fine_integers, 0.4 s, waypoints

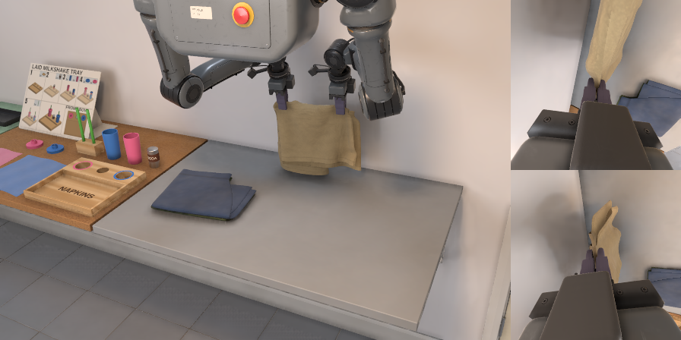R 529 -61 269, 31 3 -95, -95 -10 -31, 8. L 508 133 267, 31 3 -95, -95 -10 -31, 7. Base. Camera -990 -546 887, 78 42 -46, 45 -89 -4
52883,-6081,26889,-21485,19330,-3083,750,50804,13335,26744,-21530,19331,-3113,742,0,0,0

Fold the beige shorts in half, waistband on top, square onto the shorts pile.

52858,-5954,26860,-21449,19359,-3085,524,50756,13450,26769,-21484,19361,-3106,567,-2510,10486,270
